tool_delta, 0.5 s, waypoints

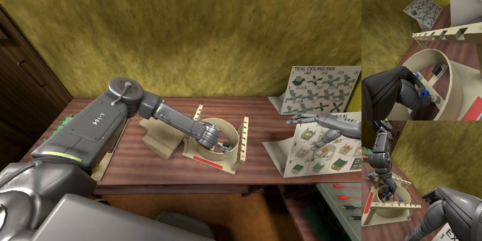R 387 336 233, -25 95 17, -45 -27 85, 81, tips 13 -10 103, 18 89 104, 3 90 105, -11 90 102, -24 88 86. L 160 542 323, 1 100 0, -56 1 -83, 8, tips 13 -23 104, 13 -52 105, 6 -37 56, -9 -36 49, -19 -35 45. Base. Head 14 49. Camera 1419, 0 75 66, 100 0 0

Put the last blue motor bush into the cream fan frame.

R500500500500500500500 L502501511500499500492t500495499i500505499m500500499r500500500l500500500 B500500500
